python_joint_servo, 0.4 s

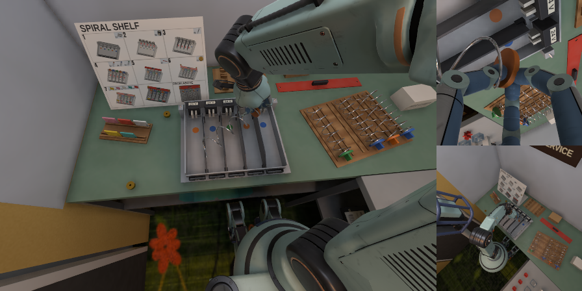R joints -24 -3 121 -33 52 97, 367 61 168, 21 -31 -93, 56 -74 37, 5, tips 0 -11 145, 6 8 144, -6 8 144. Torso joints 174. Base. Camera 40 205 602, 42 -4 -90, -9 -100 0
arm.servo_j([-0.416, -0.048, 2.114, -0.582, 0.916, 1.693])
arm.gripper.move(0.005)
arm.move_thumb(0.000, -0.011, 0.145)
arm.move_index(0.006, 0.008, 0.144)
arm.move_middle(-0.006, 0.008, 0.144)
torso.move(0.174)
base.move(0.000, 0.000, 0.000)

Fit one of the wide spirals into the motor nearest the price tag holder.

arm.servo_j([-0.579, 0.050, 2.009, -0.573, 0.777, 1.258])
arm.gripper.move(0.000)
arm.move_thumb(0.000, 0.004, 0.138)
arm.move_index(-0.008, -0.004, 0.133)
arm.move_middle(0.007, -0.004, 0.133)
